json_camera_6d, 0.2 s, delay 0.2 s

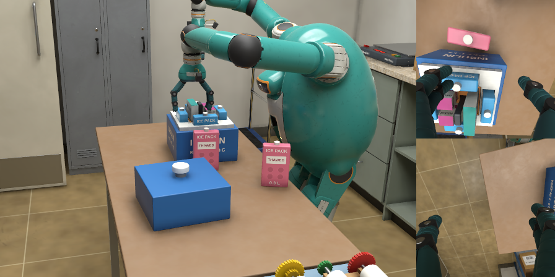R -43 -360 2163, -1 94 35, 12 34 -93, 126, tips 0 -75 146, 12 74 147, -12 74 147. L -53 -108 1717, -1 94 35, -96 8 -25, 96, tips 0 57 145, 12 -56 147, -12 -56 147. Base. Camera 1504, 1 -94 -34
{"right": {"position": [-0.043, -0.360, 2.163], "rotation": [0.993, -0.031, 0.117, 0.121, 0.344, -0.931], "gripper": 0.126, "thumb": [0.000, -0.075, 0.146], "index": [0.012, 0.074, 0.147], "middle": [-0.012, 0.074, 0.147]}, "left": {"position": [-0.053, -0.108, 1.717], "rotation": [0.265, 0.341, -0.902, -0.964, 0.081, -0.253], "gripper": 0.096, "thumb": [0.000, 0.057, 0.145], "index": [0.012, -0.056, 0.147], "middle": [-0.012, -0.056, 0.147]}, "base": [0.000, 0.000, 0.000]}

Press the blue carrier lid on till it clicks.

{"right": {"position": [-0.043, -0.361, 2.163], "rotation": [0.993, -0.031, 0.117, 0.121, 0.345, -0.931], "gripper": 0.126, "thumb": [0.000, -0.075, 0.146], "index": [0.012, 0.074, 0.147], "middle": [-0.012, 0.074, 0.147]}, "left": {"position": [-0.061, -0.064, 1.627], "rotation": [0.294, 0.335, -0.895, -0.956, 0.094, -0.279], "gripper": 0.097, "thumb": [0.000, 0.058, 0.145], "index": [0.012, -0.056, 0.147], "middle": [-0.012, -0.057, 0.147]}, "base": [0.000, 0.000, 0.000]}
